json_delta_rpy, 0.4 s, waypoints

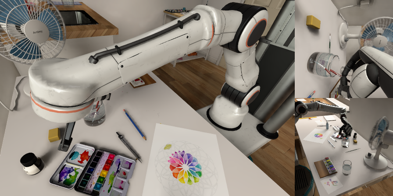R 613 -178 116, -66 -40 -64, 52 -85 0, 0, tips 24 56 155, 27 77 156, 9 64 89, -15 61 80, -31 58 73. Base. Camera 686 247 436, -41 -66 -63, -87 48 7

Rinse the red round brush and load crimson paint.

{"arm": {"position": {"x": 5.7, "y": -14.7, "z": 0.1}, "rotation": {"roll": 0.1, "pitch": 0.0, "yaw": -0.1}, "thumb": {"thumb_x": 1.3, "thumb_y": 5.0, "thumb_z": -2.7}, "index": {"index_x": 0.9, "index_y": -5.4, "index_z": -2.9}, "middle": {"middle_x": 0.0, "middle_y": 0.0, "middle_z": -0.1}, "ring": {"ring_x": 0.5, "ring_y": 0.1, "ring_z": 0.2}, "little": {"little_x": 0.5, "little_y": 0.5, "little_z": 0.0}}, "base": {"forward": 0.3, "left": -0.1, "turn_left": 0.1}}
